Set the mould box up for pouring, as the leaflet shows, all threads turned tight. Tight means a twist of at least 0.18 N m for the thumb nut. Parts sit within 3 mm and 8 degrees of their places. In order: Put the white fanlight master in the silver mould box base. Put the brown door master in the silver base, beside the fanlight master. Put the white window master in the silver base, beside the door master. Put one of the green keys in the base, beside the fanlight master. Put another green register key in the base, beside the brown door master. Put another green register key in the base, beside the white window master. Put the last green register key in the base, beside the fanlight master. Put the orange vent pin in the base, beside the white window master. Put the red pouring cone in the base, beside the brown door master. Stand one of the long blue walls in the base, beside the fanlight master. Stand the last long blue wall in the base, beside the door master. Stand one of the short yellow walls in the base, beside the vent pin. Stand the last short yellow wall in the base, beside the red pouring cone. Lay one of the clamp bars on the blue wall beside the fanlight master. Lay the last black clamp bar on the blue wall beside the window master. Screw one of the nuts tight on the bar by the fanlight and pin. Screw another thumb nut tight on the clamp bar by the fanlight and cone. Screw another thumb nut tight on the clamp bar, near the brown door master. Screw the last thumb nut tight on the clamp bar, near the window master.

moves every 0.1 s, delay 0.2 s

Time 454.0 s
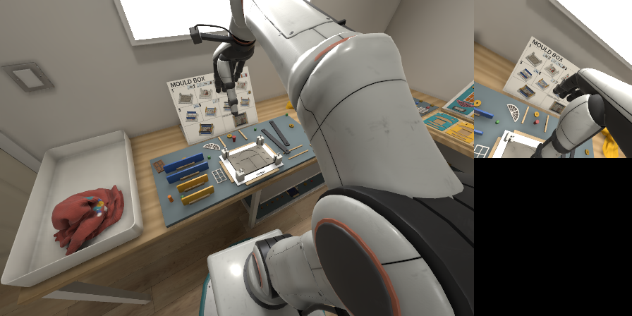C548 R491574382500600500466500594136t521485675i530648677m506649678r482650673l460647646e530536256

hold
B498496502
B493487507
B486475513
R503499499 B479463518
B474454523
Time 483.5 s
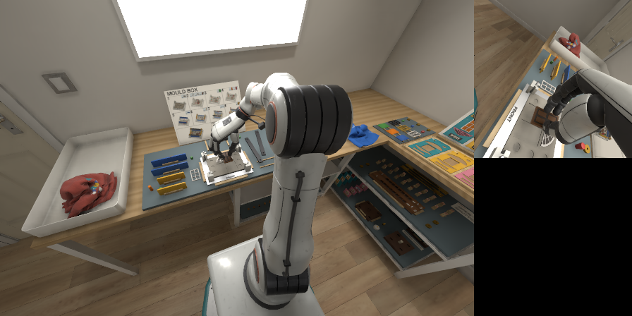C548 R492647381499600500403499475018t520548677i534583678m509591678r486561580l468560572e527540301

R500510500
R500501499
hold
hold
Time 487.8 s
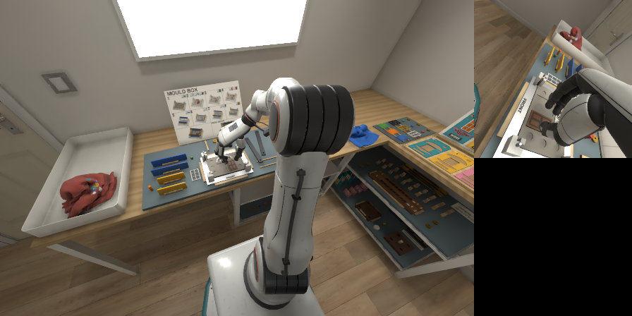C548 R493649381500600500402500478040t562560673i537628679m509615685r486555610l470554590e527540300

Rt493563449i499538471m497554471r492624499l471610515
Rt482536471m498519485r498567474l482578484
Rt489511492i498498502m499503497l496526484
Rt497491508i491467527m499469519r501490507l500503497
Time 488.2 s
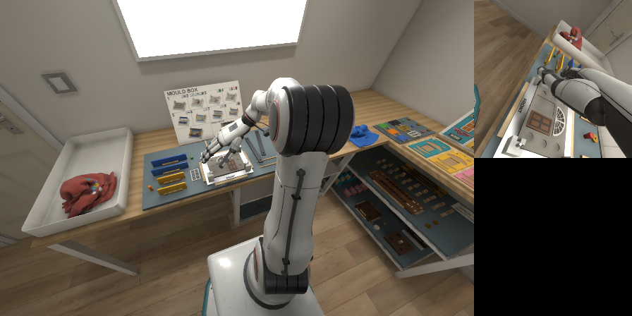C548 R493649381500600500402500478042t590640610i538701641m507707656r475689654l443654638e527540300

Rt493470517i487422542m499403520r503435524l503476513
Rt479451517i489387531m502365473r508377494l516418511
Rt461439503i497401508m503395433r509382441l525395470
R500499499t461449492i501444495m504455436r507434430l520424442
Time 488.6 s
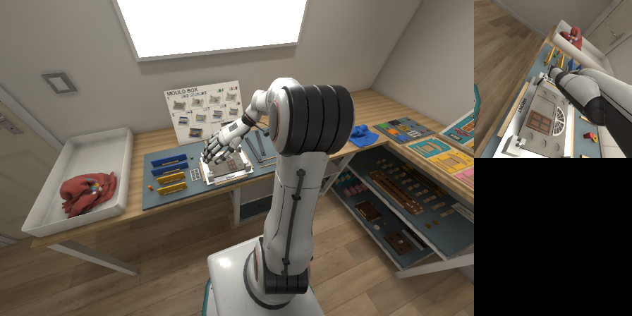C548 R493649381500600500402500478000t577626622i526648677m505637679r477652669l444650639e527540300

Rt473468491i501484496r503484458l513475448
Rt485484498i499503500m501499492r501498489l504498479
Rt489492496m500500497r500500492l501500494
R495495498499500502500t489490498i497512502
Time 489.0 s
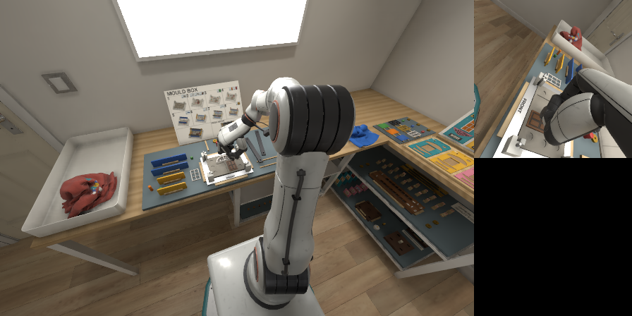C548 R493649381500600500402500478000t545574620i526558673m509562608r486556601l468555588e527540300

R486488497499501505500i497513502r500501496
R472486495498503510500t490491498i497515502
R457490491497504516500t489490498i497510502
R448497489497505520500t495495497i498508502
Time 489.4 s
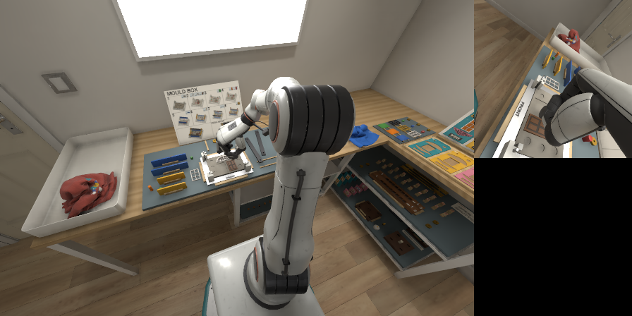C548 R486645380492600498402492480000t536565619i525568674m509562606r486557594l469555585e526540299

R444500489497506521500t496497497i499501500
R445505489497506521500
R449511489498505521500t499501498i499498499
R462518492499504516500
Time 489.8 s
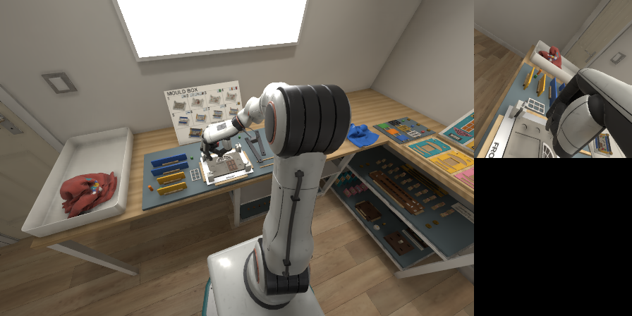C548 R464644376468594495406467488000t531561616i524572675m509562606r486557594l469555585e524541301

R481525496500503509500
R496521498
R500510499
hold
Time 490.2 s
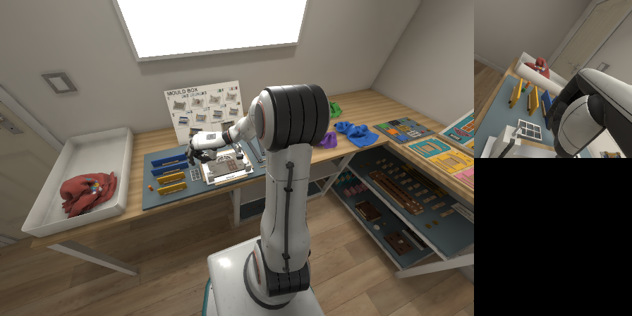C548 R450653373451587495413451493000t530562615i524571674m509562606r486557594l469555585e522544308

hold
hold
R498506493t500501499
R496513488
R496518489
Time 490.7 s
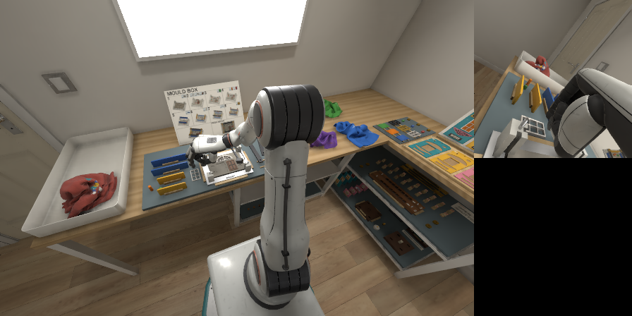C548 R450654373451587496413451493000t530562615i524571674m509562606r486557594l469555585e522544309

R498518493
R500514496
R500509499
R497505501
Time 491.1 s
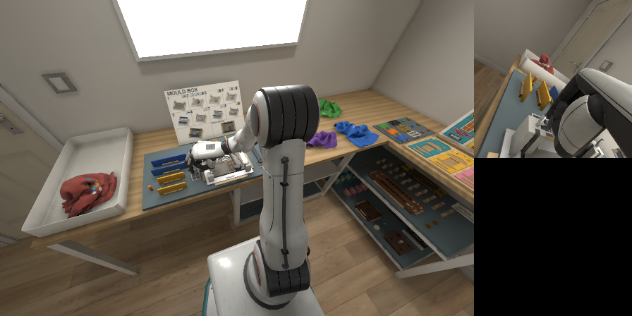C548 R449662368451587496413451493000t530563614i524571674m509562606r486557594l469555585e520546312

R494503502i499499500
R491503503
R490503505i499498499
R489503505i499497499
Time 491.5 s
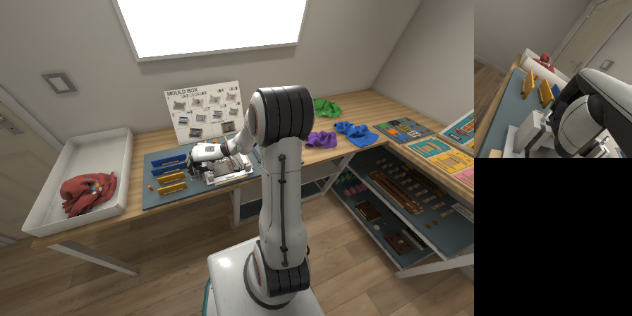C548 R447663369450587496414450493000t530563614i524572675m509562606r486557594l469555585e519547313

R489502504i500495498
R492500503i500492497
R495498502i501490496
R498493500i501489496
